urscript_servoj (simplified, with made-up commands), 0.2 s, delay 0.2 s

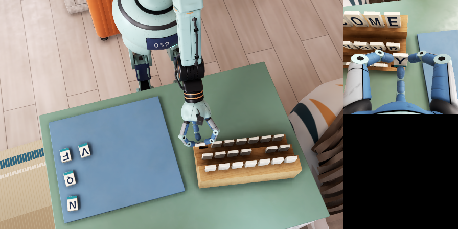R joints -2 33 129 9 -31 119, 543 -4 95, 70 -6 -71, -44 -82 -37, 29, tips 0 -26 133, 21 13 133, -15 8 130. Torso joints 316. Base. Camera 939 -200 1291, -39 10 -91, 26 97 0
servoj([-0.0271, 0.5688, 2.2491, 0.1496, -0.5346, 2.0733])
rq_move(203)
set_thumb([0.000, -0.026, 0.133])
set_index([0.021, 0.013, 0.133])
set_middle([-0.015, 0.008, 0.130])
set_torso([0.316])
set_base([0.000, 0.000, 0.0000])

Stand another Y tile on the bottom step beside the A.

servoj([-0.0728, 0.6675, 2.2600, 0.1589, -0.7107, 2.3131])
rq_move(230)
set_thumb([0.000, -0.021, 0.130])
set_index([0.017, 0.007, 0.130])
